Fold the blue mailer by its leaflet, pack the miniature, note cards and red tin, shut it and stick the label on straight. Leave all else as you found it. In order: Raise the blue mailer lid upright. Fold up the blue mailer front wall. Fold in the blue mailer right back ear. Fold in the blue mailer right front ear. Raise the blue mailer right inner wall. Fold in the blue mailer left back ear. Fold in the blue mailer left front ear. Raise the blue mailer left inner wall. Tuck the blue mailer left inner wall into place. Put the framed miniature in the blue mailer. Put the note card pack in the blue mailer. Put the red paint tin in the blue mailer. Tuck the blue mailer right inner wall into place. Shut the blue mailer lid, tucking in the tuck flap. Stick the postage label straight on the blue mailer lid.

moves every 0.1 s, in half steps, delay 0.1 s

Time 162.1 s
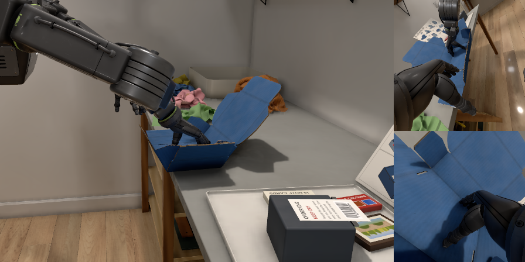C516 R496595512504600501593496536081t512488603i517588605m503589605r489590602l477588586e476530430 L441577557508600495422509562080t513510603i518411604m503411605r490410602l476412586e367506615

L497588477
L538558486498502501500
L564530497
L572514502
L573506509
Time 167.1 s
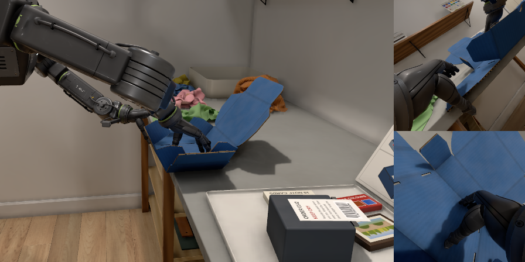C516 R496595511504600501593496536081t509488602i518586605m503590604r489590602l477588586e476530429 L471593564569571483431571516080t513510603i518411604m503410605r490410602l477414587e366543603

L501464502
Rt504503501 L502462499501500502500
L506446490502498504500
Ri500503499 L510424476502500504500
Ri500502499 L515406460501500506500
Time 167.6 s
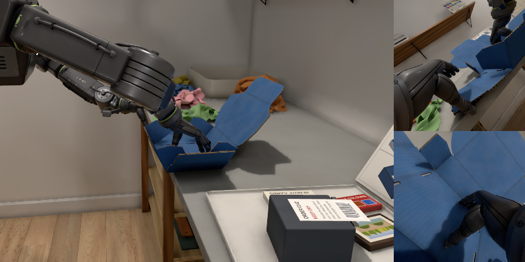C516 R496595511504600501593496536081t509488602i518586605m503590604r489590602l477588586e476530429 L472583564568572484430570516080t513512603i518411604m503410605r490410602l477414587e366537606

Rt504505502 L521404446502500508500
Rt504504502 L524414430502500508500t499497501
L528430417502500508500
Rt504503501 L530448404502502508500t499495501e582516492
Rt503504502 L532464399503502510500t499495502
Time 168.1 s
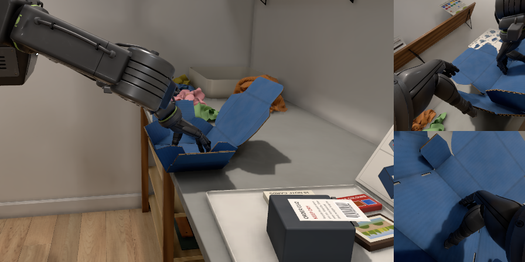C516 R496595511504600501593496536081t509488602i518586605m503590604r489590602l477588586e476530430 L476564550564575485426566517080t513514602i518411604m503410605r490410602l477414587e378534609

L529482407502502508500t499495502
L523496429t501496501
Rt504505502 L515504449500500504500
L512504459
L511504469t503497501
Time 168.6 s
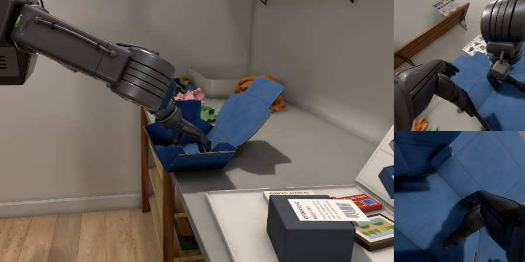C516 R496595511504600501593496536081t509488602i518586605m503590604r489590602l477588586e476530430 L482562533560579486423562518080t510510603i518411604m503410605r490410602l477414587e393541603

L506502481t504497502
Rt504504502
L501500497500500500500t505497502
hold
Rt504503501 Lt505498501
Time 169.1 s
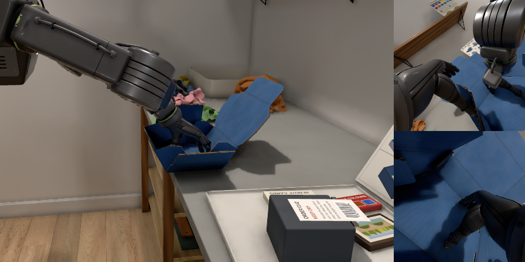C516 R496595511504600501593496536081t509488602i518586605m503590604r489590602l477588586e476530429 L482562530560579486423561518080t511510603i518411604m503410605r490410602l477413586e394542602

Ri500503499
Lt505498501
L494500522499500498500
Rt503502502 L480502561498500496500
L469498594499498498500
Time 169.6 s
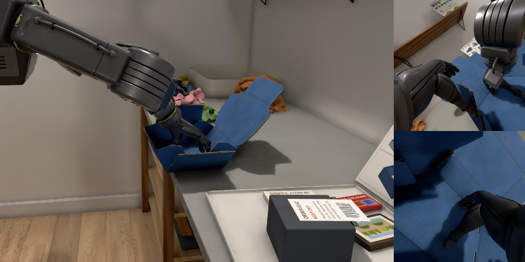C516 R496595511504600501593495536081t510488602i518587605m503590604r489590602l477588586e476530429 L482562532560579486423562518080t514509604i518411604m503410605r490410602l477413586e390540604

L461494609501496506500t502500500e419416553
L460486610504492520500e434396549
L459478609507486535500t500501499
Rt504504502 L465476587507486537500t497502499
Rt504505502i500501500 L476482556505490527500
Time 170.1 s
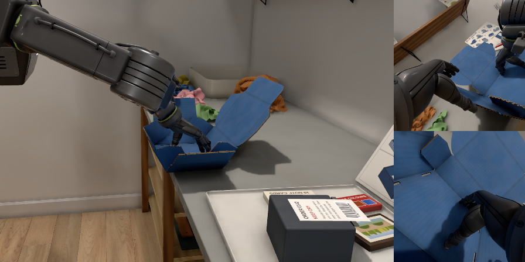C516 R496595512504600501593496536081t509487602i518587605m503590604r489590602l477588586e476530429 L473560556550586491415551515080t516508604i518411604m503410605r490410602l477413586e376519614

L486492525503496514500
L496496509501498506500
Rt503504502 Lt499501500
Ri500501500
Rt503503502
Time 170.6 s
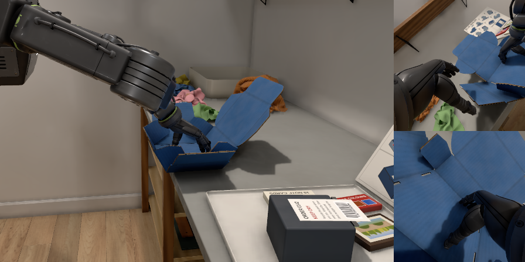C516 R496595511504600501593496536081t509488602i518588605m503590604r489590602l477588586e476530429 L470558561542590493410543513080t513511603i518411604m503410605r490410602l477413586e374516615

hold
R499518498 L504500498
R502518499 L506500499 B498500500
R506516499 L510500501 B495500500
R512516501t504503502 L514500504 B493500500
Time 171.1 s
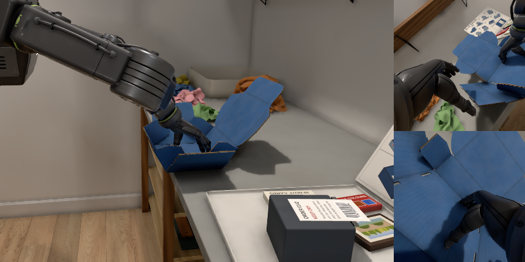C516 R496595512504600501593495536081t509488602i518587605m503590604r489590602l477588586e475530429 L470558561542591493410543513080t512511603i518411604m503410605r490410602l477413586e373516614

R514516501 L518500504 B492500500
R520518503 L523500506 B490500500
R525518505 L528500505 B488500500
R528518505 L531498506 B486500500
R531518506e501500515 L533500507 B485500500
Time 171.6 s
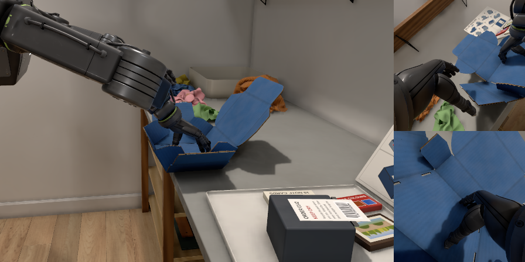C516 R496595511504600501593496536081t509488602i518587605m503591604r489590602l477588586e470529430 L470558561542591493410542513080t512511603i518411604m503410605r490410602l477413586e371518612

R531518506 L534500509 B485500500
R532518505 L537500510 B484500500
R533518507 L538500511 B484500500
R533518507 L537500510 B484500500
R533518507 L536498508 B485500500
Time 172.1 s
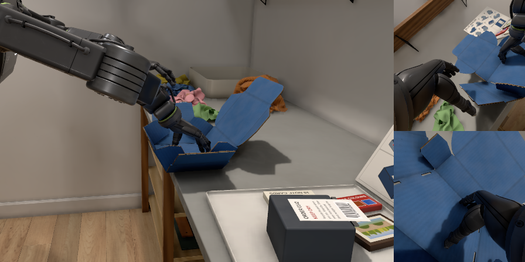C516 R496595511504600501593496536081t509489603i518588605m503591604r489590602l477588586e463528431 L470558561542591493410542513080t512511603i518411604m503410605r490410602l477413586e369520609

R531518506 L533500507 B485500500
R528518505 L532500508 B486500500
R525518505 L529500507 B488500500
R522518504 L526500506 B490500500
R520518503 L523500506 B491500500
